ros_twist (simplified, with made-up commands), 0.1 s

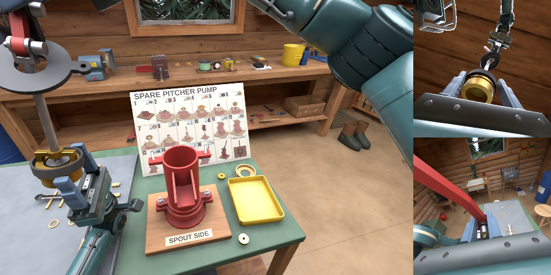R 436 151 515, -9 93 -37, 100 10 1, 21. L 407 166 277, -11 1 99, 99 0 11, 70. Base. Head -11 34. Camera 117 -17 506, 81 -16 -57, -20 -98 0

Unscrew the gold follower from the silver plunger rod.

right_twist: {linear: {x: -0.002, y: 0.005, z: 0.025}, angular: {x: 0.00, y: 0.00, z: 0.00}}
right_gripper: {position: 0.000}
left_twist: {linear: {x: -0.006, y: 0.001, z: 0.013}, angular: {x: 0.00, y: 0.00, z: 0.00}}
left_gripper: {position: 0.069}
cmd_vel: {linear: {x: -0.004, y: 0.000}, angular: {z: 0.01}}
head: {pan: 0.00, tilt: 0.00}
